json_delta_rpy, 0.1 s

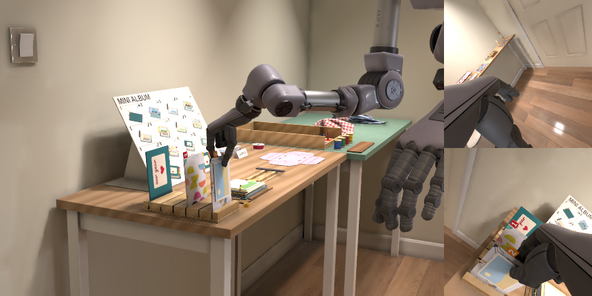R 454 -325 138, 1 -1 -100, 56 -83 1, 0, tips 15 40 124, 21 55 125, 5 55 125, -11 40 62, -27 38 56. L 592 425 239, 0 0 -100, -100 0 0, 96, tips 15 12 123, 26 -105 124, 5 -106 125, -16 -106 122, -40 -102 103. Base. Camera 1124 891 439, -47 -86 -19, -88 48 1

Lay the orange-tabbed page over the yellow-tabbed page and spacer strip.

{"right": {"position": {"x": -2.2, "y": -2.2, "z": 10.6}}}
